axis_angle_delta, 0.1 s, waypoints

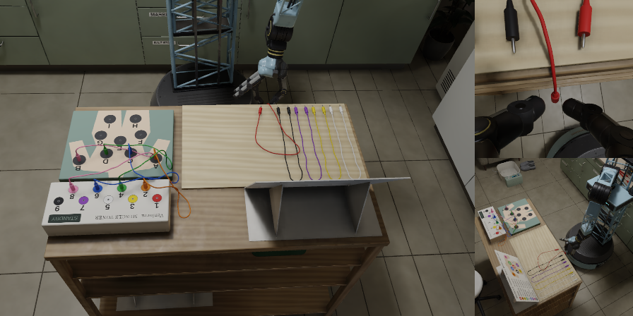R 554 167 774, 39 -17 -90, -28 -96 6, 20, tips 0 -22 176, 30 123 159, 0 20 178, -30 122 159. Base. Camera 1691 -246 1970, -58 16 -80, 19 98 6

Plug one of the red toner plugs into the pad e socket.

position: 0.4 0.0 0.3; gripper: 1.9; thumb: 0.0 0.0 0.0; index: 0.0 0.2 -0.1; middle: 0.0 0.0 0.0; ring: 0.0 0.2 -0.2
base: 0.0 0.0 0.1
